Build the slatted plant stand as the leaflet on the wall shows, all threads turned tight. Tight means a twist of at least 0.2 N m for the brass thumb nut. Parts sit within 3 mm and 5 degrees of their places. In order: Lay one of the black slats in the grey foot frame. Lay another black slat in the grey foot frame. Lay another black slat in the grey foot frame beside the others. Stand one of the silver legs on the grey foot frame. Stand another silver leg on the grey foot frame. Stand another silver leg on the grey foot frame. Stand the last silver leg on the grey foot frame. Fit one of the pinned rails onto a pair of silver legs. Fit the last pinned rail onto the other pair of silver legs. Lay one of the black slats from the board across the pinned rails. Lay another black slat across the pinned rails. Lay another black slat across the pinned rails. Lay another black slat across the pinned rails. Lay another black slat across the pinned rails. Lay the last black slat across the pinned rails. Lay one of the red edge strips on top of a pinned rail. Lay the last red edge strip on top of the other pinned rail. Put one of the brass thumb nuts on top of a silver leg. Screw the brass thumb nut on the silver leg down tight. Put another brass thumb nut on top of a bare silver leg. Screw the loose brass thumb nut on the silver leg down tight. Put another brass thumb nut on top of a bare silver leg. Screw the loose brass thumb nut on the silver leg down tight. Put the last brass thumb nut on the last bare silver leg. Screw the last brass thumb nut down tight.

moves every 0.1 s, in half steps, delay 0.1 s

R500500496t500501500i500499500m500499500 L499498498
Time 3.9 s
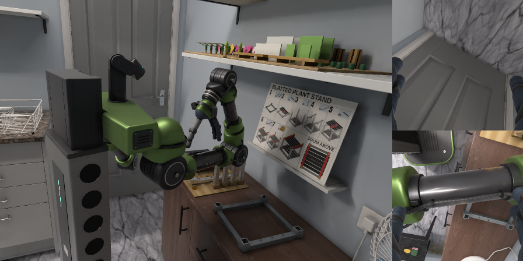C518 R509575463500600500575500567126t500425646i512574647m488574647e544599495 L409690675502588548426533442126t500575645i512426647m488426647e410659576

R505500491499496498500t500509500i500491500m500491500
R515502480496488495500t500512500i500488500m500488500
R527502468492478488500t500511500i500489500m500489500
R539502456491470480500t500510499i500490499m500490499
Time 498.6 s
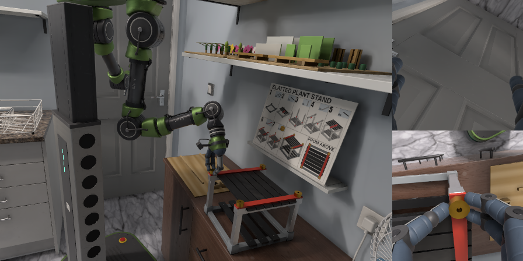C518 R522610473499600509485491598017t500483644i512517646m488516646e438578495 L381585737502588548426533442126t500575645i512426647m488426647e383554638

R498500496498574501500t500500499i500499500m500499500
Rt500499500i500501500m500501500
R499500498500510500500t500498500i500503500m500503500
R501500497500478500500t500497500i500504500m500504500
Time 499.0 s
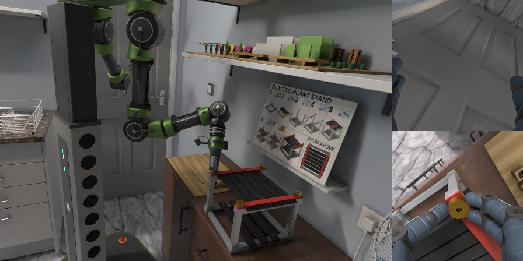C518 R522610473502600508517492598020t500481644i512518646m488518646e442578494 L381585737502588548426533442126t500575645i512426647m488426647e383554638

R501500497500430500500t500497500
R502500499500386500500i500503500m500503500
R502500499500364500500t500497501i500503500m500503500
R502498499500358500500t500502501i500496500m500496500
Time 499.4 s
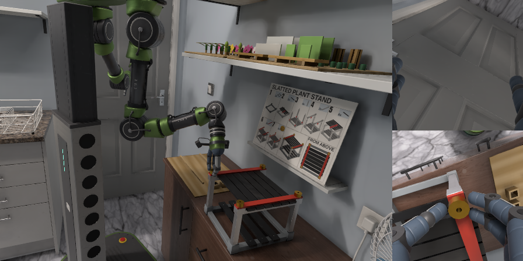C518 R523610473497600508475491596026t500478644i512521646m488521646e439578494 L381585737502588548426533442126t500575645i512426647m488426647e383554638

R502498499501358497500i500496500m500496500
R503500497501382497500t500504500
R503500497500426496500i500499500m500499500
R500500496499492498500t500508497i500495498m500495498
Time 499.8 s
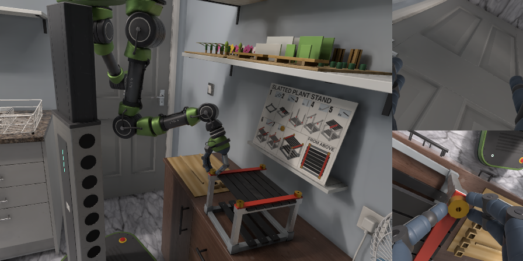C518 R523610473492600505415491551021t500480645i512519646m488518646e431577497 L381585737502588548426533442126t500575645i512426647m488426647e383554638

R498500496500560500500t500512495i500491497m500491497
R498500495500610500500t500508497i500493498m500494498
R498500495500636500500t500509497i500493498m500493498
R498498495498644501500
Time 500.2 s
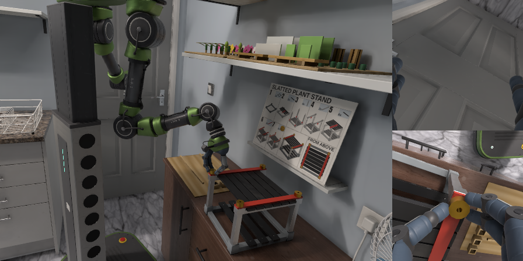C518 R523610473495600508445491583017t500482644i512517646m488516646e434577496 L381585737502588548426533442126t500575645i512426647m488426647e383554638

R498498495498646501500
R498498496498620501500t500504499i500497499m500497499
R498498496498574501500t500499500i500499500m500500499
R499498498500532500500t500498500i500501500m500502500
